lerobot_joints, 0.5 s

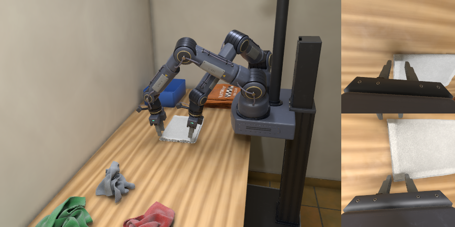R joints -73 81 -26 81 3 39 54, 360 191 56, 22 -13 -97, 7 -99 15, 37. L joints 6 57 -2 83 -14 45 7, 522 207 55, -10 -15 -98, 4 -99 15, 37. Torso joints 576. Base. Camera -35 1531 809, 32 -85 -41, -94 -33 -5
{"right_j1.pos": -73.2, "right_j2.pos": 80.9, "right_j3.pos": -25.6, "right_j4.pos": 80.9, "right_j5.pos": 3.3, "right_j6.pos": 39.5, "right_j7.pos": 54.4, "right_grip.pos": 33, "left_j1.pos": 6.0, "left_j2.pos": 56.9, "left_j3.pos": -1.9, "left_j4.pos": 82.7, "left_j5.pos": -14.3, "left_j6.pos": 45.5, "left_j7.pos": 6.5, "left_grip.pos": 34, "t1.pos": 575.5, "forward.pos": 0.0, "left.pos": 0.0, "turn_left.pos": 0.0}

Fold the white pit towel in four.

{"right_j1.pos": -73.3, "right_j2.pos": 81.8, "right_j3.pos": -25.8, "right_j4.pos": 80.1, "right_j5.pos": 3.6, "right_j6.pos": 39.7, "right_j7.pos": 55.3, "right_grip.pos": 33, "left_j1.pos": 6.1, "left_j2.pos": 57.3, "left_j3.pos": -2.0, "left_j4.pos": 82.9, "left_j5.pos": -14.2, "left_j6.pos": 45.0, "left_j7.pos": 6.8, "left_grip.pos": 34, "t1.pos": 575.4, "forward.pos": 0.0, "left.pos": 0.0, "turn_left.pos": 0.0}
